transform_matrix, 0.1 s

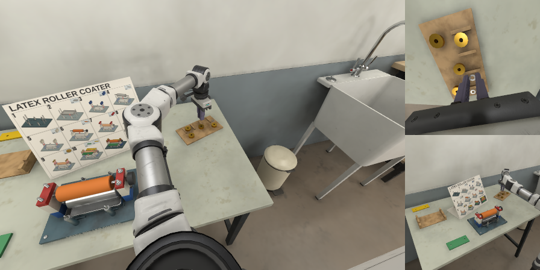R 879 -187 58, 1 0 -100, 95 30 1, 14. Base. Head -15 45. Camera 248 -22 579, 68 -19 -71, -27 -96 0
matrix: -0.300 0.954 0.013 0.879 0.954 0.300 0.001 -0.187 -0.003 0.012 -1.000 0.058; gripper: 0.014
base: 0.000 0.000 0.000
head: -0.268 0.788

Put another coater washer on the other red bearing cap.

matrix: -0.301 0.954 0.006 0.851 0.954 0.301 -0.003 -0.138 -0.004 0.005 -1.000 0.073; gripper: 0.009
